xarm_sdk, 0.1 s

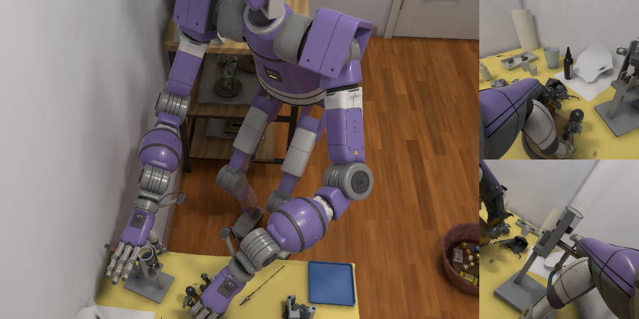R 650 -26 724, 46 17 -87, 84 23 49, 96, tips 47 -31 111, 27 148 90, 4 153 102, -18 145 97. L 633 159 720, 2 -47 -88, -99 -10 3, 61, tips 15 -9 124, 21 -85 125, 5 -86 125, -13 -97 121. Base. Camera 1001 507 1827, -54 -35 -76, -54 84 0
right.set_servo_cartesian([649.8, -25.6, 723.5, 150.9, -1.9, 106.5])
right.set_gripper_position(850)
right.move_thumb(46.7, -30.9, 110.9)
right.move_index(26.8, 148.3, 90.4)
right.move_middle(4.1, 153.2, 102.0)
right.move_ring(-17.6, 144.7, 97.3)
left.set_servo_cartesian([633.3, 158.5, 719.8, 178.3, -28.0, -83.6])
left.set_gripper_position(542)
left.move_thumb(15.3, -9.1, 123.7)
left.move_index(21.0, -84.8, 124.6)
left.move_middle(4.5, -85.9, 125.4)
left.move_ring(-12.8, -96.9, 121.2)
base.move(0.0, 0.0, 0.0)

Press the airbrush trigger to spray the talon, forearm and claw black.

right.set_servo_cartesian([647.0, -27.8, 703.3, 153.0, -1.0, 106.3])
right.move_thumb(46.9, -31.3, 110.7)
right.move_index(26.7, 143.2, 97.3)
right.move_middle(4.1, 153.2, 101.9)
right.move_ring(-17.7, 144.2, 98.0)
left.set_servo_cartesian([641.5, 159.6, 723.3, 179.2, -27.6, -83.2])
left.set_gripper_position(410)
left.move_thumb(17.2, -46.1, 116.8)
left.move_index(21.1, -64.5, 123.4)
left.move_middle(4.5, -74.1, 123.2)
left.move_ring(-11.4, -88.7, 121.7)
base.move(0.1, 0.1, 0.0)
